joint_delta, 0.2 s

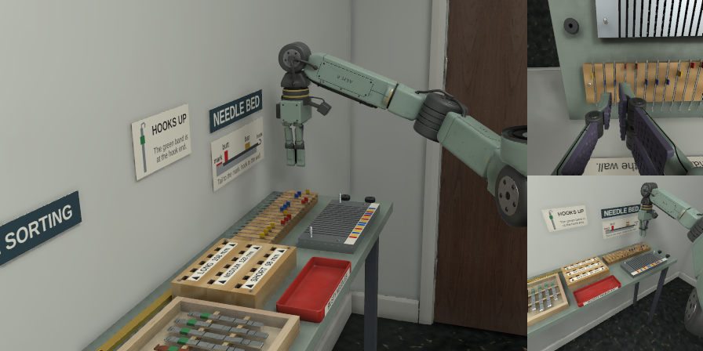R joints 61 99 -70 66 -90 112 -173, 762 -290 131, -1 1 -100, 2 100 1, 9. Torso joints 580. Base. Camera 271 1122 523, 37 -89 -28, -93 -37 -3

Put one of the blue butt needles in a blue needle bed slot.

R492465539503447517500501 B500500500
